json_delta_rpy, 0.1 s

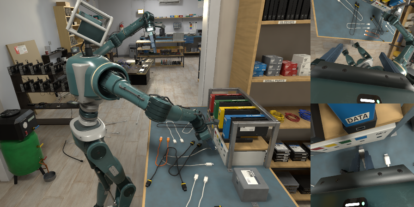R 453 -524 879, 42 -29 -86, -58 -82 0, 15. L 453 10 1329, -10 -43 -90, -58 -71 40, 110. Base. Camera -287 -1109 1514, 51 77 -39, 83 -56 -3

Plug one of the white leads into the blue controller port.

{"right": {"position": {"x": 0.2, "y": -2.0, "z": -0.1}, "grip": 0.00}}
